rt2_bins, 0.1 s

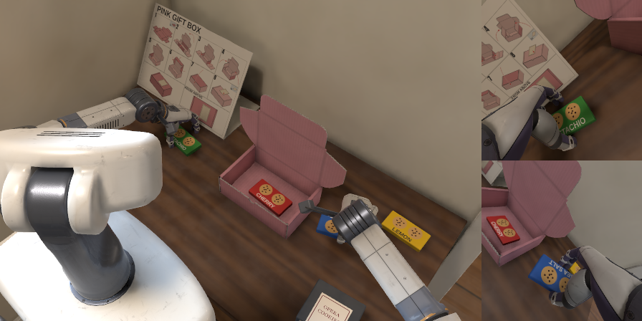R 554 -97 895, 0 0 -100, 93 37 0, 52, tips 15 12 124, 24 80 126, 6 79 125, -10 43 56, -22 42 50. L 552 470 782, 0 0 -100, -100 7 0, 76, tips 15 -2 125, 24 -93 126, 6 -93 125, -10 -40 65, -21 -39 59. Base. Camera -14 -301 1866, 45 42 -79, 67 -74 -1

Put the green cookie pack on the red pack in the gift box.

0 128 128 128 128 128 128 156 128 128 128 128 128 128 128 128 128 128 128 128 128 128 128 128 128 128 128 128 128 56 128 128 128 128 128 128 128 128 128 128 128 128 128 128 128 128 128 128
